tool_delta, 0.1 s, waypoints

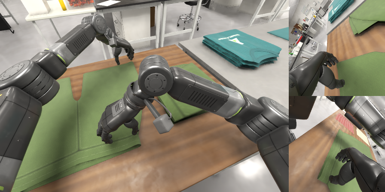R -80 363 164, 0 100 0, -96 0 -28, 60, tips 15 9 125, 21 84 125, 4 84 125, -12 85 122, -27 87 109. L -117 365 588, -7 99 10, -80 0 -60, 60, tips 15 -9 125, 21 -84 125, 4 -85 125, -12 -85 122, -27 -87 109. Base. Head 9 36. Camera 419, -2 75 67, 100 3 0

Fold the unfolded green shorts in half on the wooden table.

R498499518501500500501t500500500i500500500m500500500r500501500l500500499 L501498521500500500501t500501500i500500500m500500500r500499500l500500499 B499499500 E500500
